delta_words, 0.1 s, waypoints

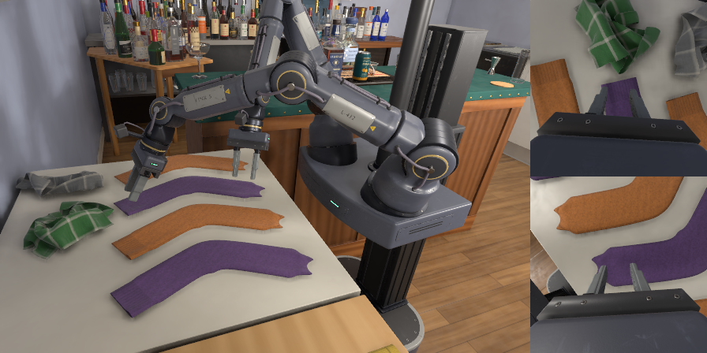R -39 472 850, -9 90 -43, -98 0 22, 41. L -316 473 736, -44 87 -25, -49 0 87, 39. Base. Camera 1301, 2 49 87, 100 -4 0

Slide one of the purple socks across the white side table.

R right 6 down 18 near 6 tipnear 1 ccw 2 tipleft 1 L left 10 down 18 away 4 tipnear 1 ccw 1 tipleft 2 B500500500
